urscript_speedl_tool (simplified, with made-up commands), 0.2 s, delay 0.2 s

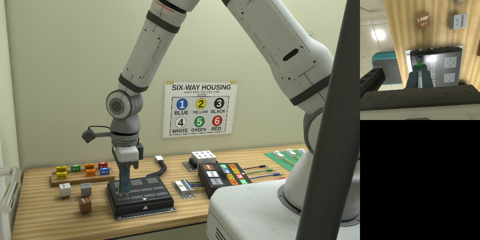R -116 413 721, 1 100 0, -35 1 94, 8. Base. Camera 488, 2 30 95, 100 -7 0

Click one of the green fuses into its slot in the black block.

speedl(in_tool([0.001, 0.002, 0.022, 0.00, 0.00, 0.00]), a=5)
rq_move(255)
set_base([0.000, 0.000, 0.00])
